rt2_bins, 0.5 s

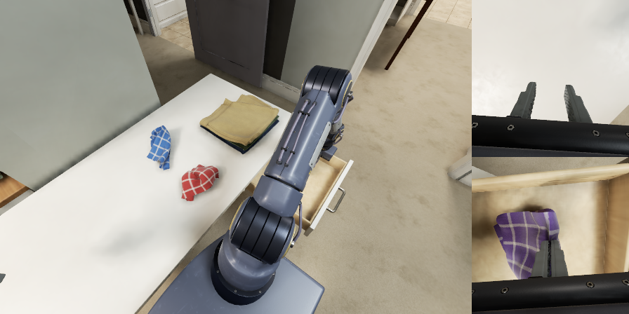R 81 -702 782, 0 -9 -100, -100 1 0, 2. L 524 257 981, 4 -8 -100, -87 -49 1, 40. Base. Head -52 54. Camera 17 -59 1568, 36 -46 -81, -78 -62 0

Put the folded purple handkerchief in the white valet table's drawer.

0 102 128 109 128 128 128 253 128 128 128 128 128 128 163 128 128 128 128 128
